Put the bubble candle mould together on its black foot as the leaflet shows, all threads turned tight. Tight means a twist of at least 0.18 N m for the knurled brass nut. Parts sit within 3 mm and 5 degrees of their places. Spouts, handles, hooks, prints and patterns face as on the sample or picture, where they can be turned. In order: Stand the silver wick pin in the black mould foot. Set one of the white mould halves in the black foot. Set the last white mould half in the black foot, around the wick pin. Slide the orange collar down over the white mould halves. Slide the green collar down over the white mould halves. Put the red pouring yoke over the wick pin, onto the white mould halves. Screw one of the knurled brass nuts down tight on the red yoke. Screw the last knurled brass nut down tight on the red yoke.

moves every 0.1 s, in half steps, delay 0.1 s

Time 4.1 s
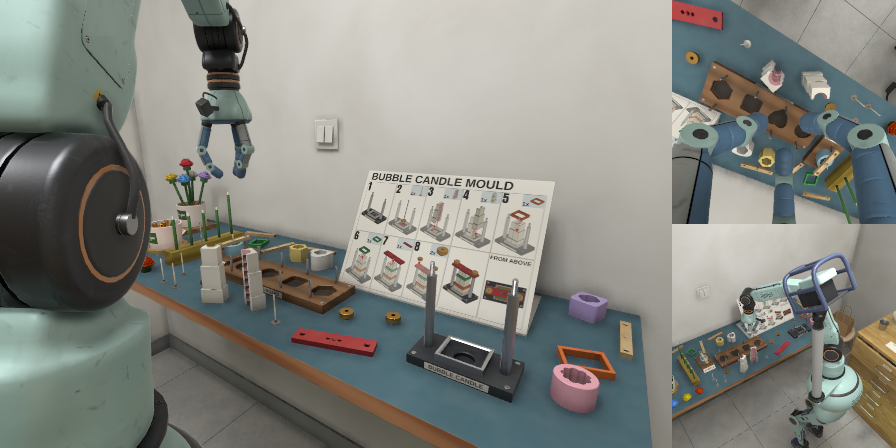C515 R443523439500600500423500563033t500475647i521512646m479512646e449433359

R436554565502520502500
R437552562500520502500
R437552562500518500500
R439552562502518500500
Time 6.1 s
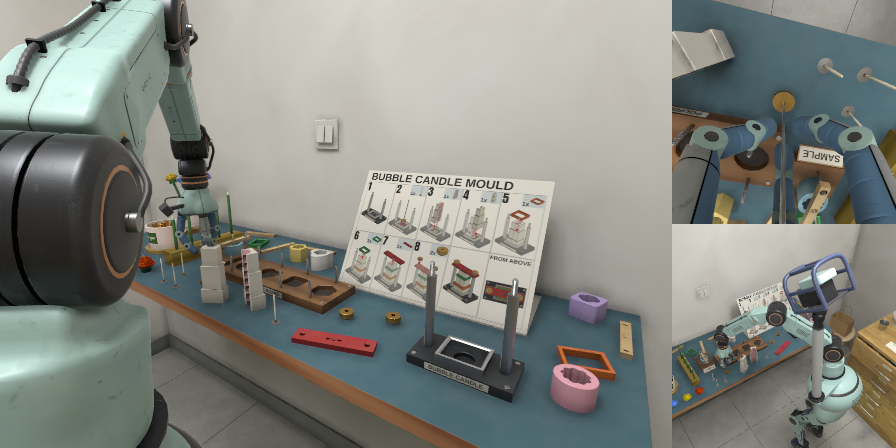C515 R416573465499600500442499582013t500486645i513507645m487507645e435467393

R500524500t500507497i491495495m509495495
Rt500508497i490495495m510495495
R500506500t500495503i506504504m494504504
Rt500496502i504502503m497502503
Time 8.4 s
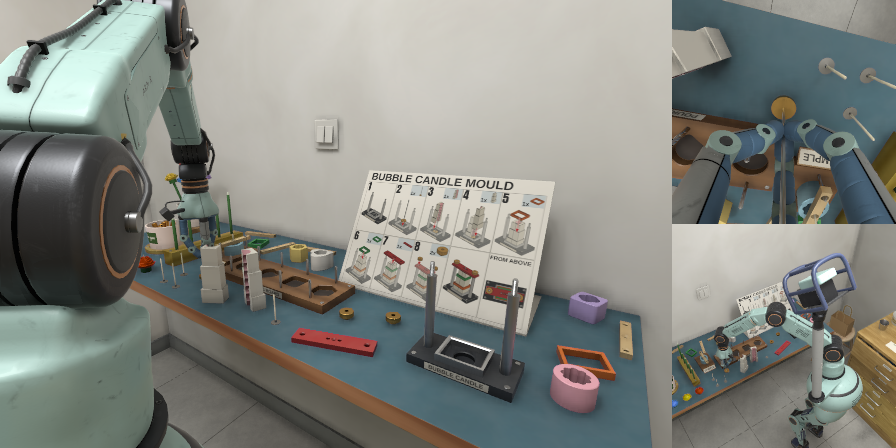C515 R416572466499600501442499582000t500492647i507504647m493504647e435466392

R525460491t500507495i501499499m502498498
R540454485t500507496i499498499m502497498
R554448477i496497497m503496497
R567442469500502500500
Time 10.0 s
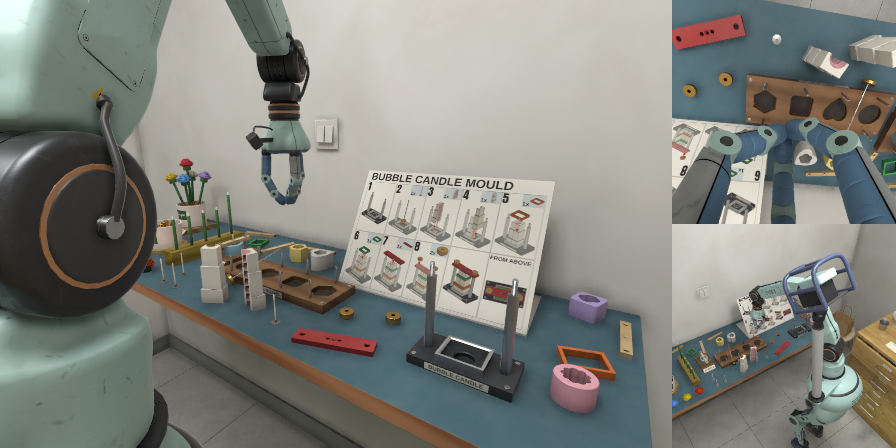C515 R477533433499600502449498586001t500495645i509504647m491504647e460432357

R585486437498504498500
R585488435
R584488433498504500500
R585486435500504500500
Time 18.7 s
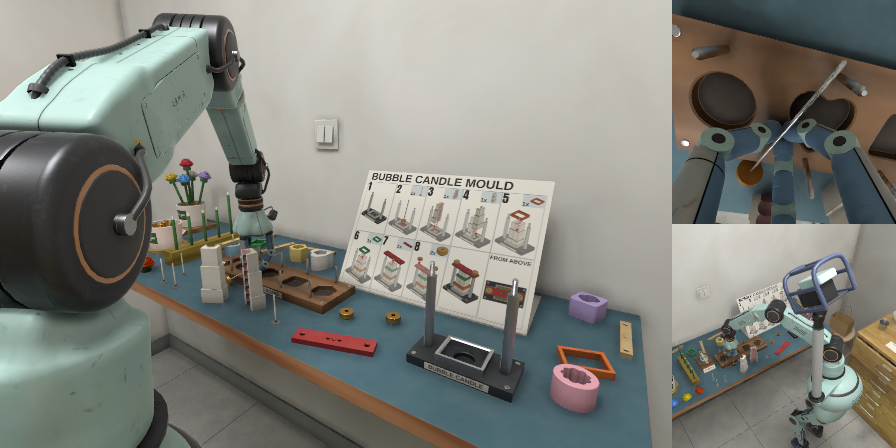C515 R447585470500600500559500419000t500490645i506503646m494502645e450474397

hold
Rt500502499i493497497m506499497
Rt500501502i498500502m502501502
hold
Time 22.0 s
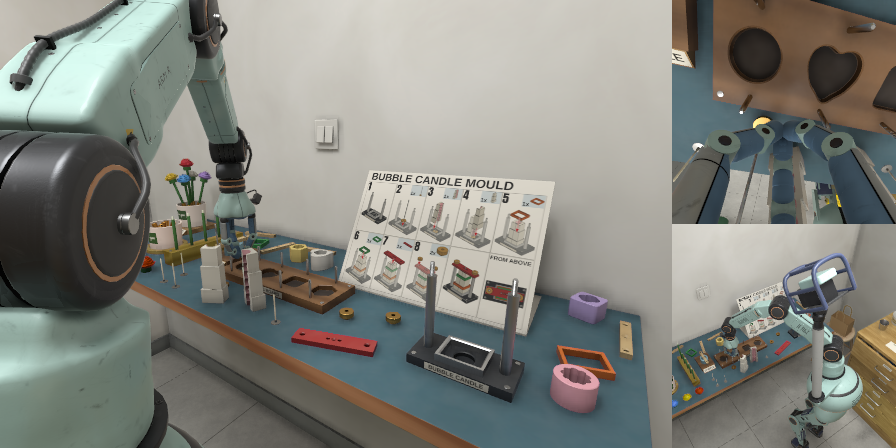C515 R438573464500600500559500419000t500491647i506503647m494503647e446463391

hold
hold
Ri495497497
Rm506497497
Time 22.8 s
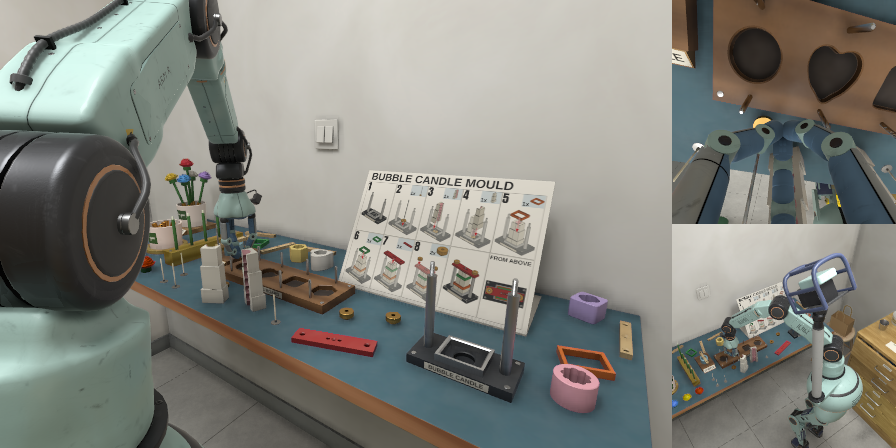C515 R438573464500600500559500419000t500491647i506503647m493503647e446463391

hold
Rm505497497
R498498496500502500500
R491494489500508502500t500500499i500499498m500500498
R484488484500514502500t500493500i508504499m493504499
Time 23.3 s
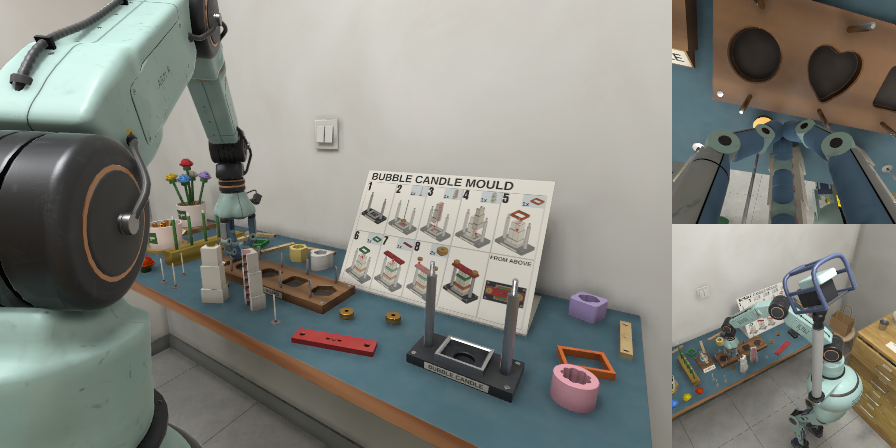C515 R438572464500600500558500418000t500491647i506503647m493502647e446462390

R480484482500514500500t500490500i512506500m489507500
R480482484500510500500t500491500
R482482488i506504500
R483482492i502502500m498502500
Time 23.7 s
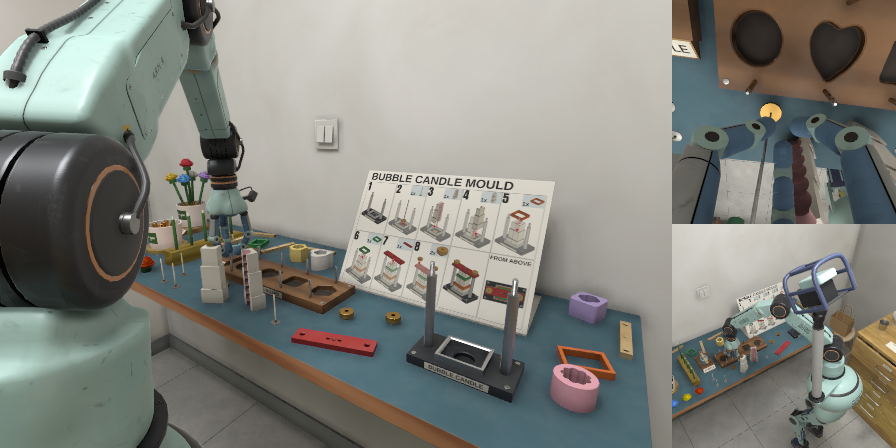C515 R434569460500600501551501414019t500482646i516508647m485508647e444459388

R481486494498502500500i500501500
R479490497500506500500
R482498498500512500500
R486504500500514500500t500501500i499500500m501500500
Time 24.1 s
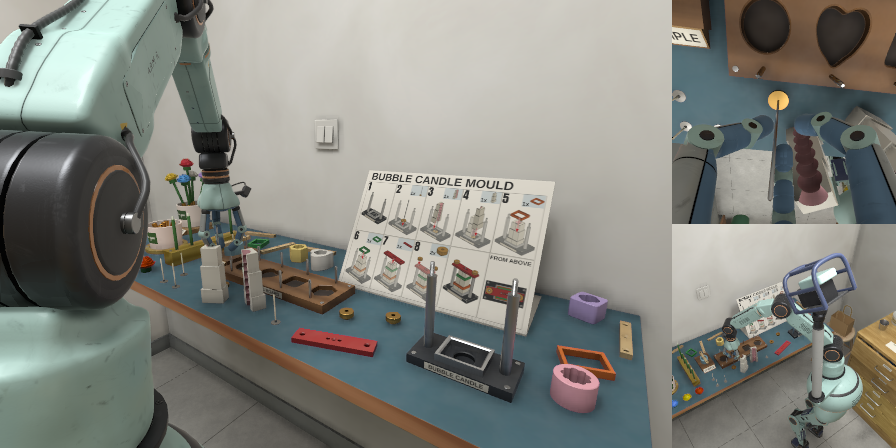C515 R430566459500600501547501412023t500481646i517509647m483510647e442457387

R492504501500510500500
hold
hold
R500502500i499500500m501499500
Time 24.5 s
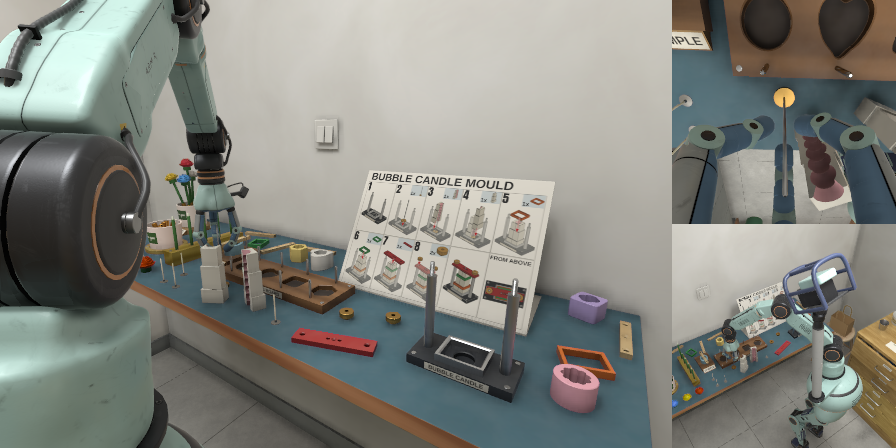C515 R428567459500600500542501409022t500481646i517509647m483510647e442457387

R500516500t500501500i497498499m503498499
R502530500t500505498i493496497m507496497
R502536500t500501500i498499499m502499499
R500536500t500503499i496498498m504498498
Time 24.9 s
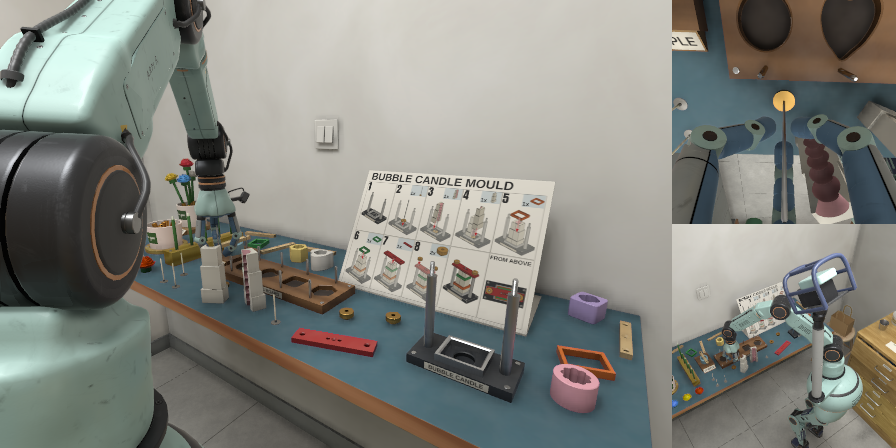C515 R428572459500600500542500409013t500484645i512507645m488507645e442459389

R500528502t500499501i501501501m499501501
R500520500t500502499i497498499m503498499
R500510500t500505498i493496497m507496497
R500504500t500500501i501500500m499500500
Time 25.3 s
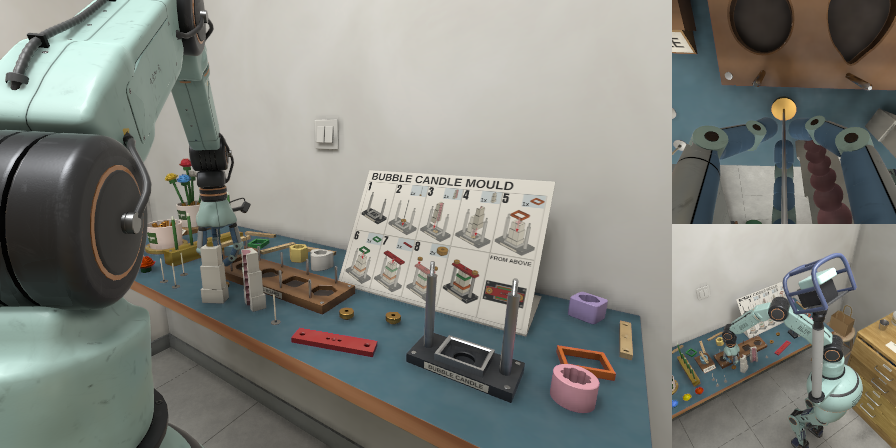C515 R428576459500600500542501409007t500486645i509506644m491505644e441462390

Rt500502500i499499500m501499500
Rt500497502i506503503m494504503
Rt500503500i497499500m503499500
Ri497499500m503499500
Rt500503500i497499500m503498500
Rt500503500i498498500m502498500
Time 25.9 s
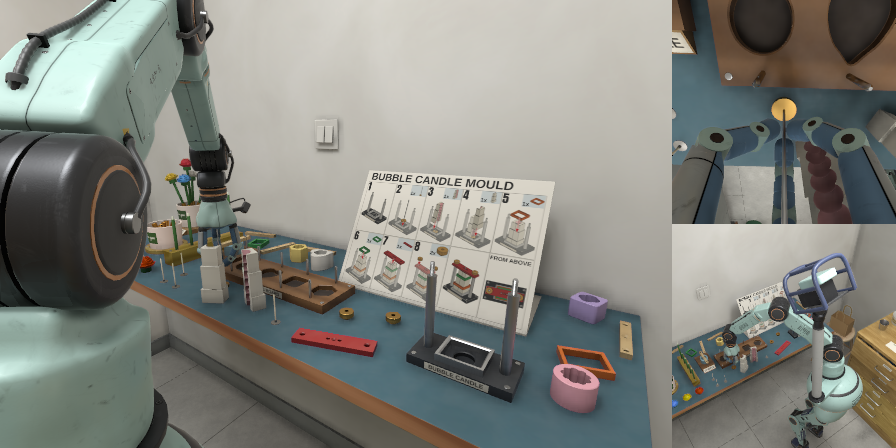C515 R428577459500600500542501409006t500488646i509505645m491506645e441462390

Rt500503500i498498500m502498500
Rt500504500
Ri497499500m503498500
Rt500503500
Rt500504499m503499500
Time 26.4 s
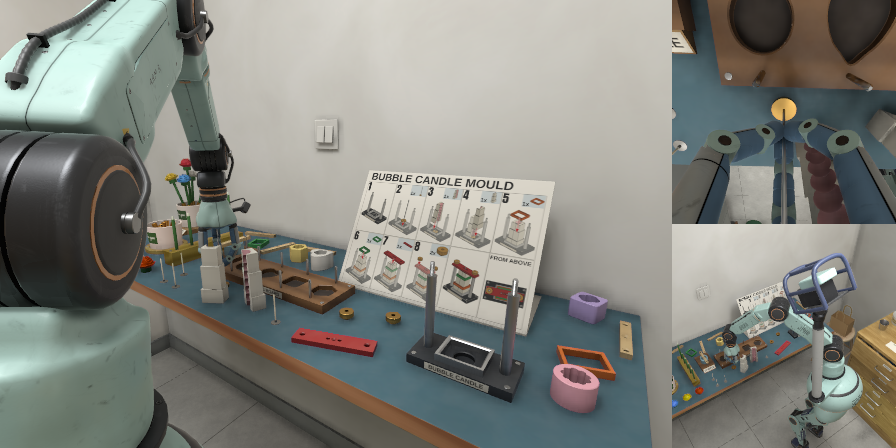C515 R428576459500600500542501409000t500492646i507504646m492504646e441462390

Rt500505498i497499500
Rt500506497m504498498
Ri496498499m505497497
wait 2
R500500500
R500496500
R500492500
R500490500
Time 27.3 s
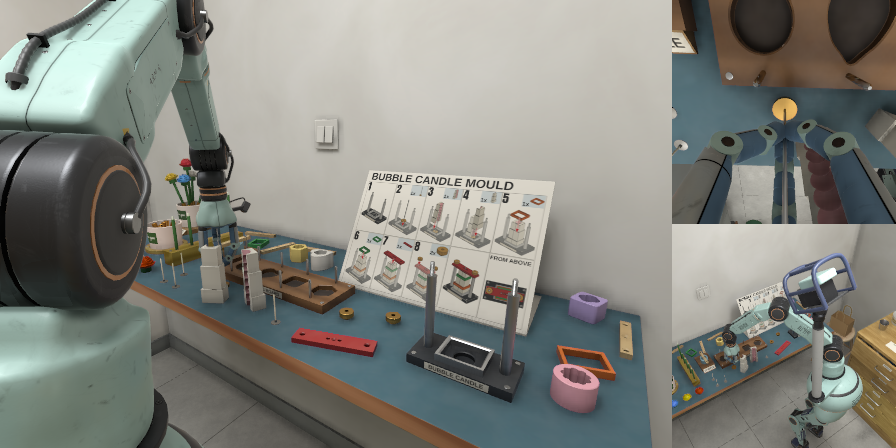C515 R428576459500600500542501409000t500494646i507504647m493505647e441462390

hold
hold
hold
R500482500
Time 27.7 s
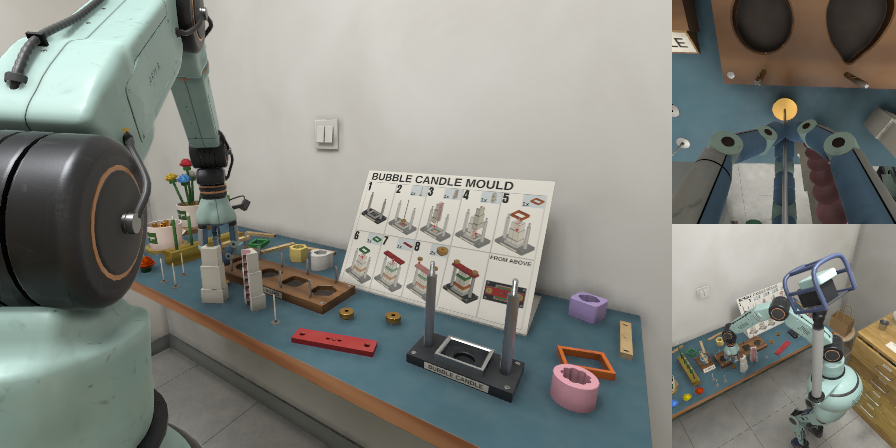C515 R428575459500600500542501409000t500494646i507504647m493505647e442461390

R500466498
R502460498
R504464499
R516464496
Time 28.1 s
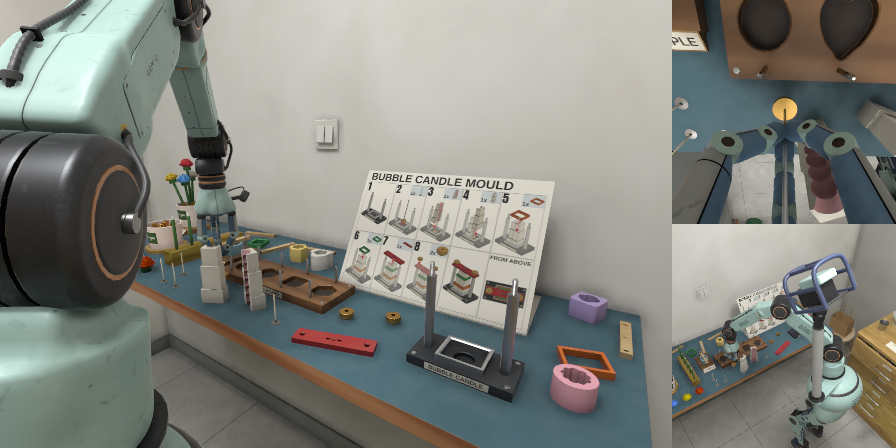C515 R429567459500600501542501409000t500494646i507504647m493505647e442457387

R531462490
R549454486
R564446480
R577442472
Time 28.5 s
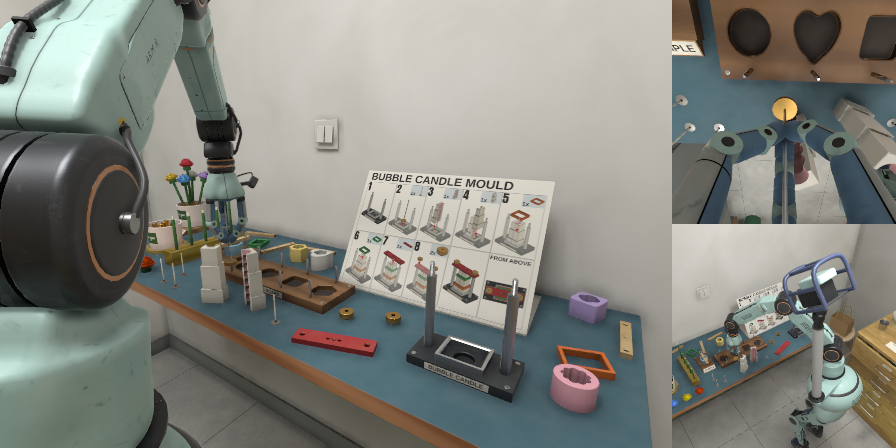C515 R439557456499600501542501409000t500494646i507504647m493505647e447450381

R587440467
R588444463
R590448460
R591452456498502498500
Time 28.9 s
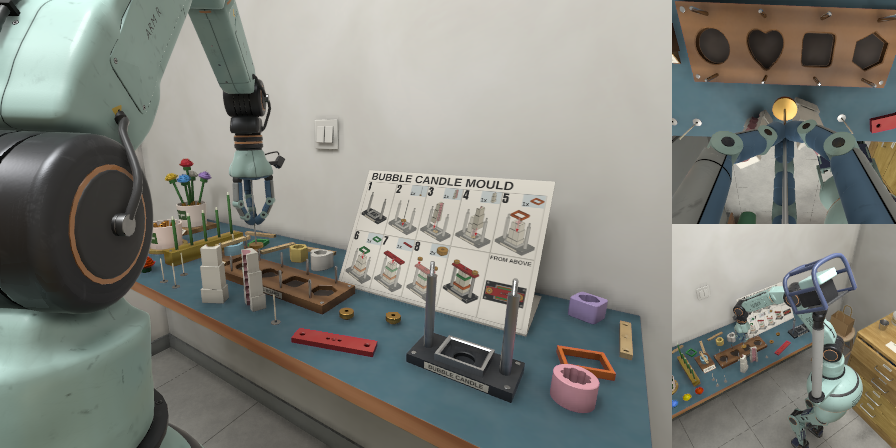C515 R458545448499600501542501409000t500494646i507504647m493505647e455441371

R592456450
R590464444
R589470440500500500500
R589474436
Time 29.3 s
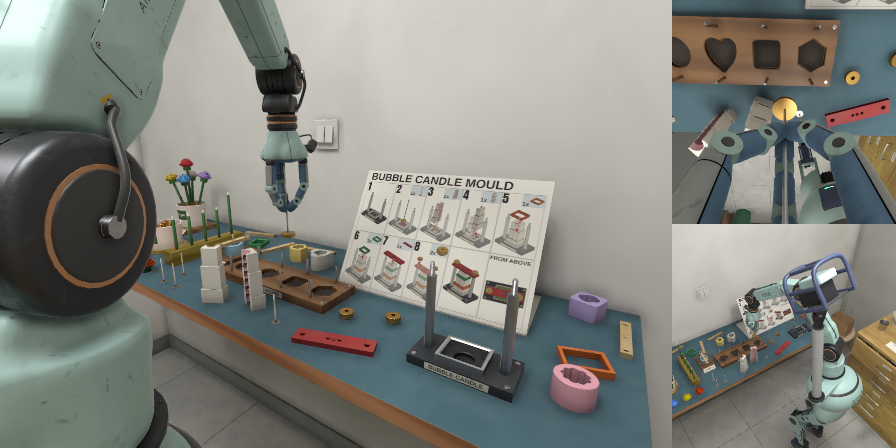C515 R475538438500600501541501409000t500494646i507504647m493505647e460436363

R586478433
R586480431
R584482431
R584482429
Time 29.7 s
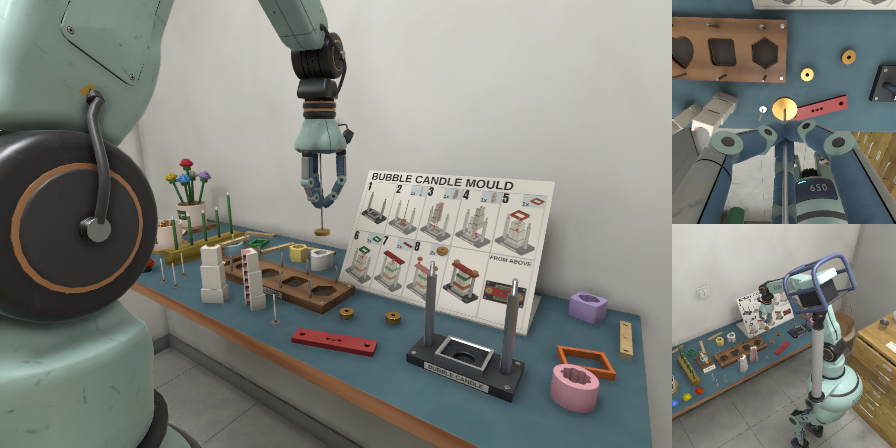C515 R496533422499600501541501409000t500494646i507504647m493505647e465430350

R582480427498502498500
R582478429
R582474429
R584470429500500500500
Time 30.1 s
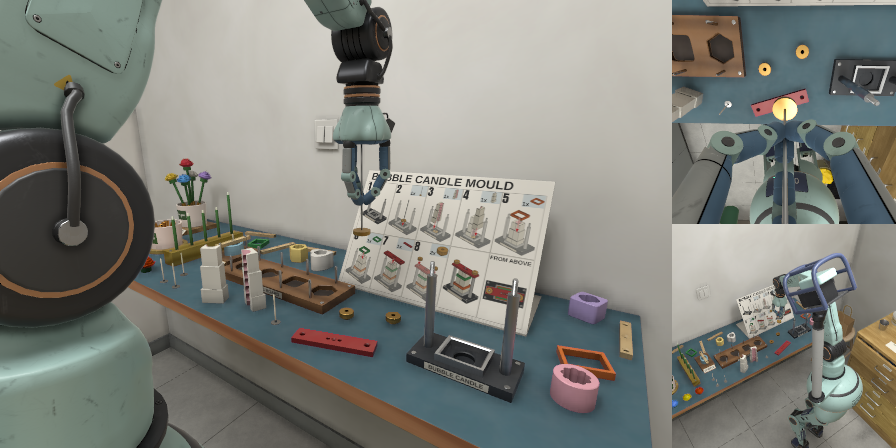C515 R512529408500600501541501409000t500494646i507504647m493505647e466428345

R582468433
R583472435
R585482437498502498500
R578504444
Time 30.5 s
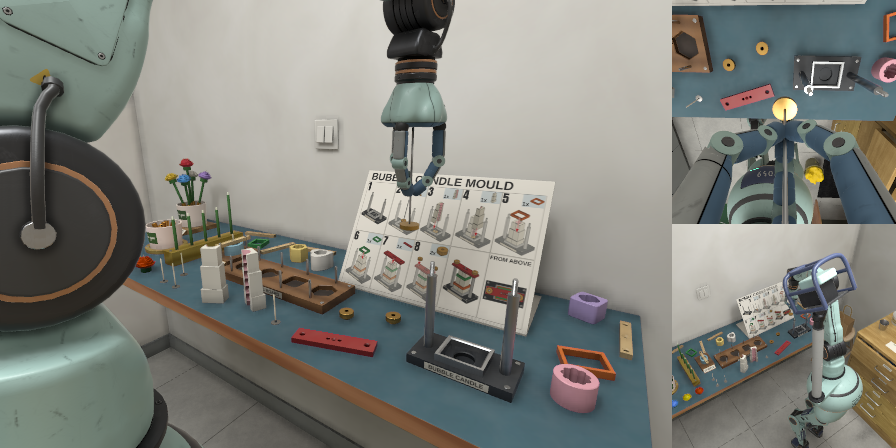C515 R533522391500600501540501408000t500494646i507504647m493505647e470427339

R566528451
R554560461
R542586468
R530602480
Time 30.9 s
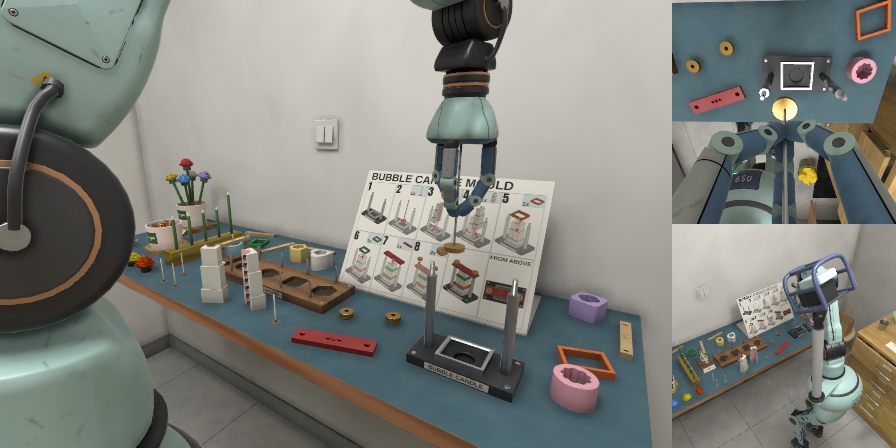C515 R544531383500600501540501408000t500494646i507504647m493505647e477429340

R521606487
R513608490500502500500
R507606495
R504592498
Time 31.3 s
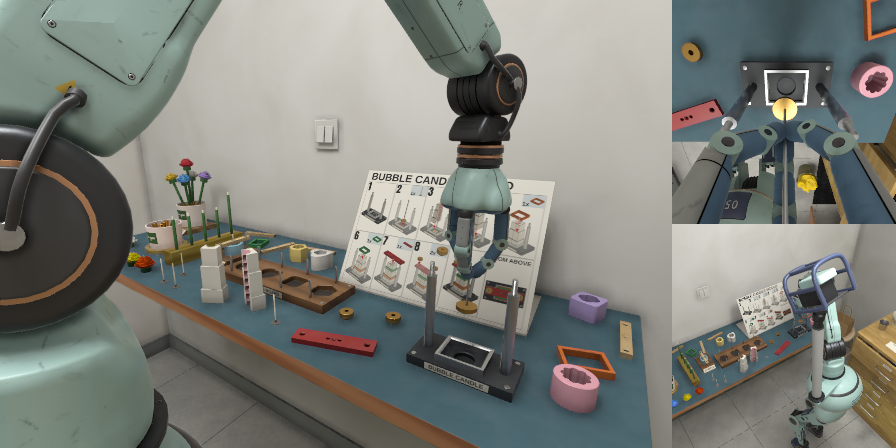C515 R549557380499600500539500408000t500494646i507504647m493505647e491439347

R500574500
R500554500
R500536500
R500518500
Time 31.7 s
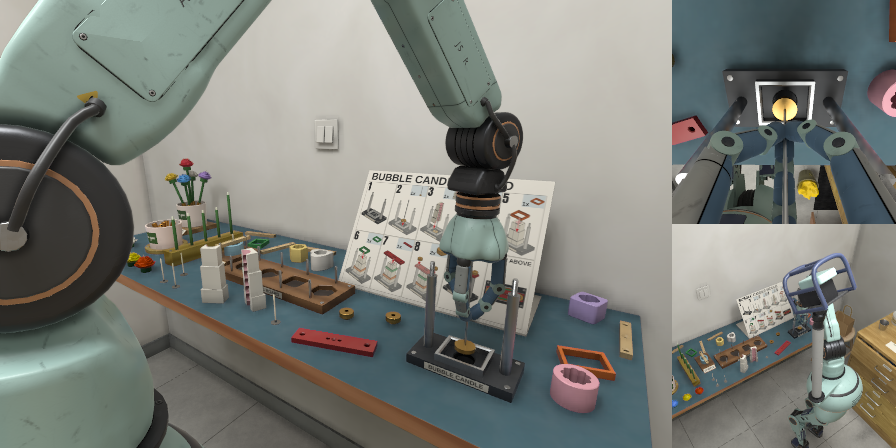C515 R549570380500600500539500408000t500494646i507504647m493505647e496444351

hold
hold
hold
R500498500502500500500
R500504500
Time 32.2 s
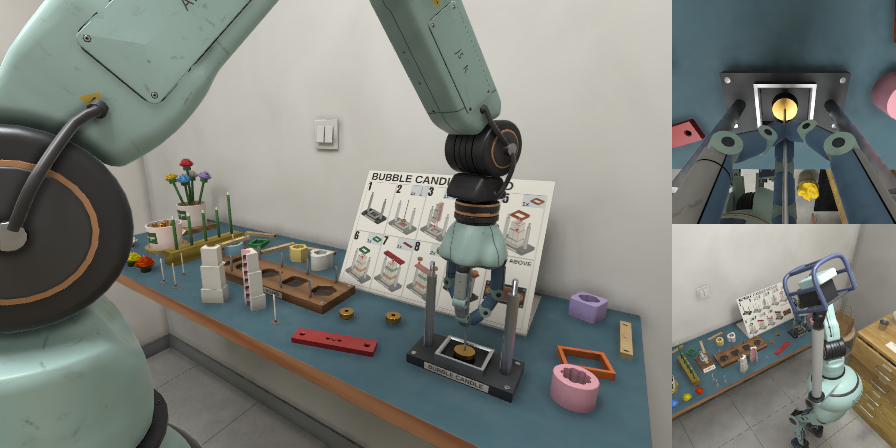C515 R549571380500600500539500408000t500494646i507504647m493505647e497444351

R500512500
R500516500
R500516500
R500514500
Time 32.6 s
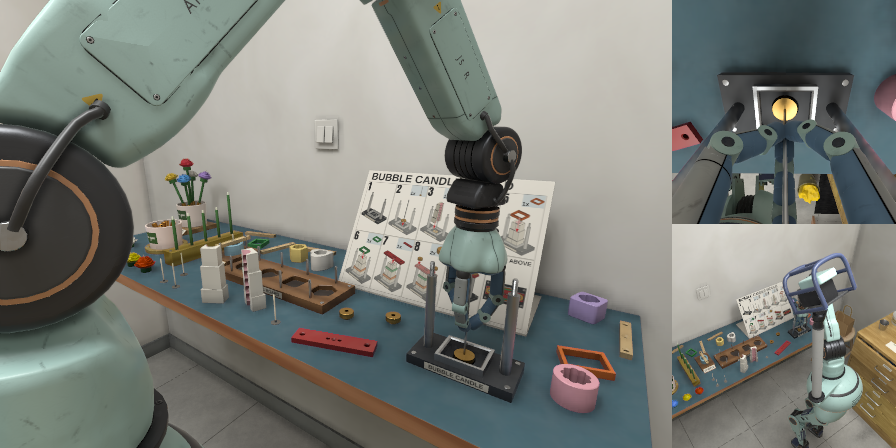C515 R549574380500600501539501408000t500494646i507504647m493505647e498446352

hold
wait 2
Rt500497500i503501500m497501500
hold
Rt500497500i503502500m497502500
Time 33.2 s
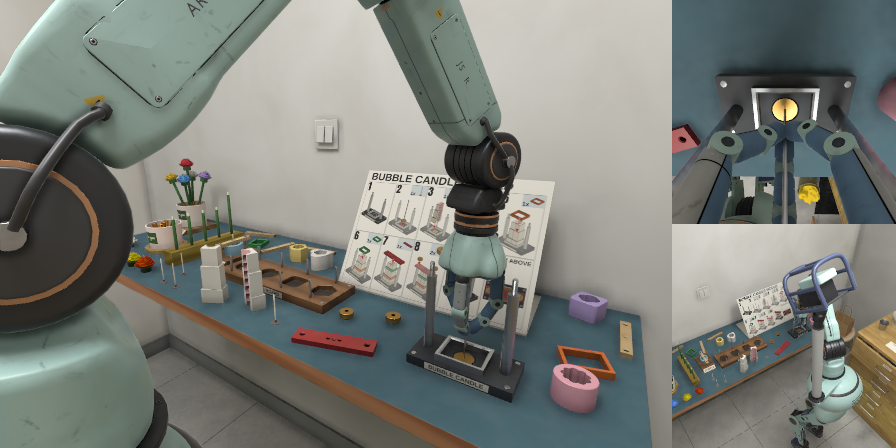C515 R549574380500600501539501408002t500492646i508505647m491505647e498446352

Rt500496500i502502500m498502500
Ri503502500m498502500
Rt500496500m497501500
Rt500496500i503501500m497501500
